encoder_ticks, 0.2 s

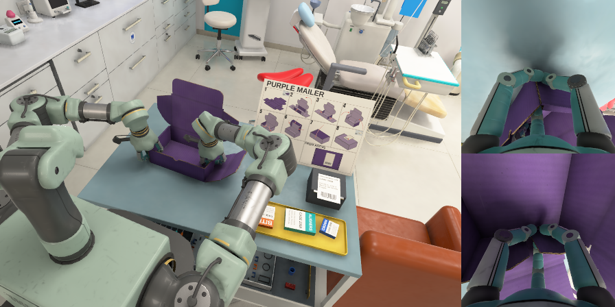R joints 102 9 -113 83 -116 76 -97, 604 -5 29, 33 2 -94, 83 -47 28, 9, tips 0 -12 147, 10 6 147, -12 7 147. L joints 90 45 -91 111 -133 100 96, 517 214 30, 21 -1 -98, 49 87 10, 5, tips 0 11 142, 9 7 138, -7 -7 142. Torso joints 329. Base. Camera -110 -294 809, 69 21 -69, 37 -92 9
3208,2153,763,2993,730,2909,948,9,0,-12,147,10,6,147,-12,7,147,3068,2562,1008,3307,534,3185,3137,5,0,11,142,9,7,138,-7,-7,142,329,0,0,2048

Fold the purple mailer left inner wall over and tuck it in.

3207,2152,763,2991,730,2909,947,0,0,-7,147,5,3,147,-7,4,147,3063,2559,1005,3304,533,3183,3138,11,0,-9,128,-13,7,126,6,16,129,329,0,0,2048
